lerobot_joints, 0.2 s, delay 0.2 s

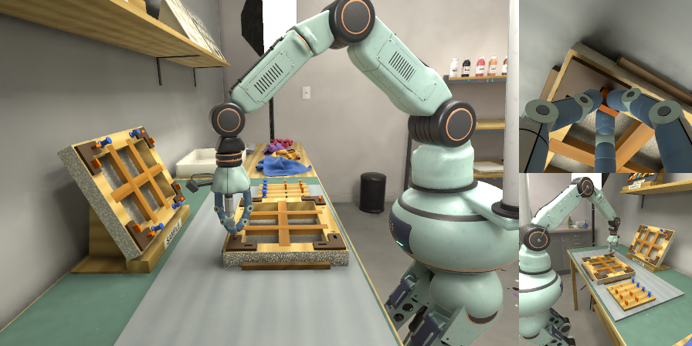R joints -17 37 88 0 49 108, 522 175 89, -1 3 -100, -1 -100 -3, 5, tips 0 -12 147, 9 5 147, -9 5 147. Torso joints 288. Base. Camera 417 848 398, 5 -97 -26, -100 -5 -4
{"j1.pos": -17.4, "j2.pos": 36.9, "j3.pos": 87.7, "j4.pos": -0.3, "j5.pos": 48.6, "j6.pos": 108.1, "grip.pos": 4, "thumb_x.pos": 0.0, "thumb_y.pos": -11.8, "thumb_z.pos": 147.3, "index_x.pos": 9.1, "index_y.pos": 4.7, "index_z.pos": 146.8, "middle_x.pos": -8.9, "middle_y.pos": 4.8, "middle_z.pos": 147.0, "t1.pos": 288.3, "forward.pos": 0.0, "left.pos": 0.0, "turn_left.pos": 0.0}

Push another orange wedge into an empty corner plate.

{"j1.pos": -17.4, "j2.pos": 37.8, "j3.pos": 87.9, "j4.pos": -0.3, "j5.pos": 47.4, "j6.pos": 108.2, "grip.pos": 0, "thumb_x.pos": 0.0, "thumb_y.pos": -9.3, "thumb_z.pos": 146.1, "index_x.pos": 2.6, "index_y.pos": 2.6, "index_z.pos": 143.5, "middle_x.pos": -2.3, "middle_y.pos": 2.2, "middle_z.pos": 144.0, "t1.pos": 288.3, "forward.pos": -0.1, "left.pos": 0.0, "turn_left.pos": 0.0}
